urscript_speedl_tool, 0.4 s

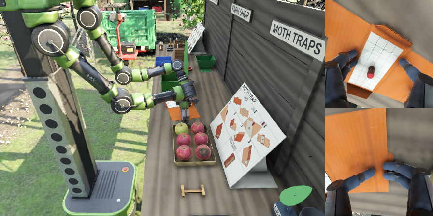R 105 730 1046, -1 100 5, 16 5 -99, 16, tips 0 -17 129, 12 16 131, -12 16 130. L 122 715 1217, 1 100 2, 57 1 -82, 95, tips 0 56 145, 12 -56 146, -12 -57 146. Base. Camera 732, -2 53 85, 100 3 0

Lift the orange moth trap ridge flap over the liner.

speedl(in_tool([-0.001, 0.011, -0.019, -0.37, 0.01, 0.00]), a=5) # right
rq_move(223) # right
set_thumb([0.000, 0.000, 0.000]) # right
set_index([0.000, 0.000, 0.000]) # right
set_middle([0.000, 0.000, 0.000]) # right
speedl(in_tool([0.000, 0.000, 0.000, 0.00, 0.00, 0.00]), a=5) # left
rq_move(92) # left
set_thumb([0.000, 0.000, 0.000]) # left
set_index([0.000, 0.000, 0.000]) # left
set_middle([0.000, 0.000, 0.000]) # left
set_base([0.000, 0.000, 0.000])
